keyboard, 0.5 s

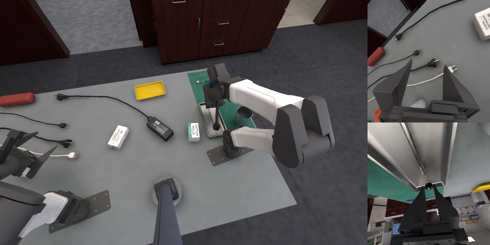R 122 596 452, -13 83 55, -98 -3 -19, 22. L -490 508 234, 5 65 76, 72 51 -48, 75. Camera 628, 0 85 52, 100 0 0

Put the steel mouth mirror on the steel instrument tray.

R> a3 r66 w13 i9 q1 j1 x1
